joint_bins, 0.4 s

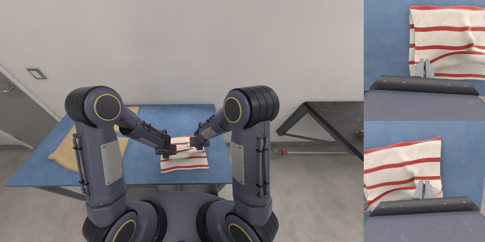R joints -33 45 -22 117 -34 14 48, 445 -104 269, 25 0 -97, 0 -100 0, 4. L joints -24 42 -3 125 -75 22 91, 396 81 270, 25 0 -97, 0 -100 0, 3. Torso joints 593. Base. Camera 51 -1 960, 66 -1 -75, -1 -100 0

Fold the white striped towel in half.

114 142 111 141 127 102 139 0 108 141 107 139 71 112 196 3 128 128 128 128
